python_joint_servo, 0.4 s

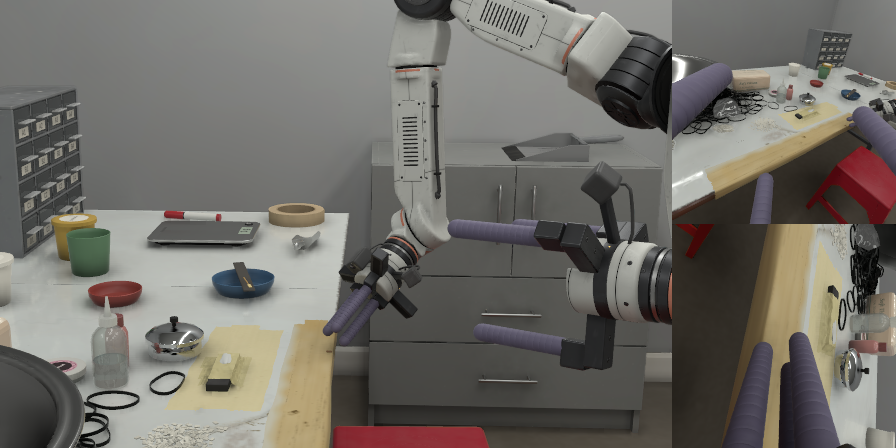R joints 133 49 -30 122 -89 63 38, 475 -432 35, 78 31 -54, 29 59 75, 19. L joints 124 67 35 123 61 -31 59, 574 106 298, 42 -90 -7, -84 -42 34, 116. Torso joints 768. Camera 1077 820 544, -42 -88 -24, -90 43 0
right.servo_j([2.323, 0.862, -0.516, 2.136, -1.547, 1.106, 0.656])
right.gripper.move(0.019)
left.servo_j([2.162, 1.169, 0.613, 2.146, 1.065, -0.533, 1.025])
left.gripper.move(0.116)
torso.move(0.768)

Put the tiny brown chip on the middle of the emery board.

right.servo_j([2.302, 0.875, -0.518, 2.088, -1.679, 1.111, 0.466])
